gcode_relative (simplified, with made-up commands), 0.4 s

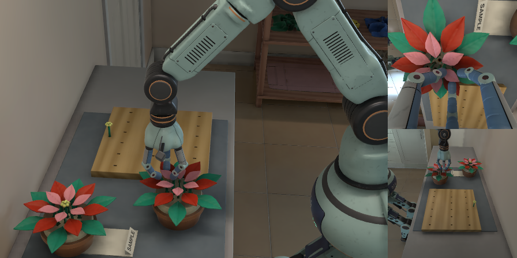R 441 46 136, -3 2 -100, 88 -46 -4, 24, tips 0 -21 147, 17 10 146, -17 10 147. Base. Camera 318 1021 976, 5 -81 -59, -100 -7 2

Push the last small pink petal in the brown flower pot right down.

G91 G1 X-2.8 Y2.0 Z-0.6 A-1.6 B-2.6 C0.1 S25.4
M100 (index) 0.3 0.4 1.0
